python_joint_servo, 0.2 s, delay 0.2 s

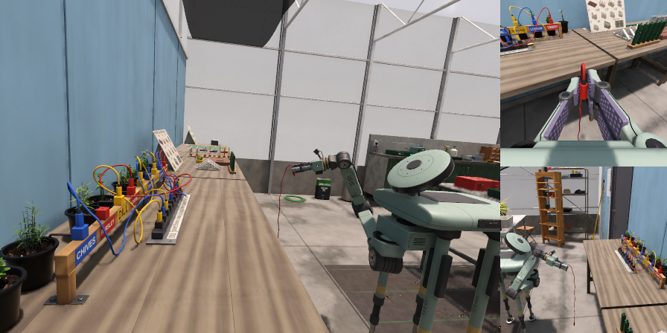R joints 104 105 -29 106 82 -84 -144, 575 -333 961, 86 -41 -31, -44 -90 0, 12. Torso joints 213. Base. Camera 998 973 1174, -13 -98 -16, -99 12 8
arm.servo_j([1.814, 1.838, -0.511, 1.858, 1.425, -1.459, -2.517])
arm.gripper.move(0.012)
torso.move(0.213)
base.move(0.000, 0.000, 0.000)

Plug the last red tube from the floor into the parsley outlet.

arm.servo_j([1.817, 1.833, -0.513, 1.867, 1.423, -1.456, -2.513])
arm.gripper.move(0.000)
torso.move(0.241)
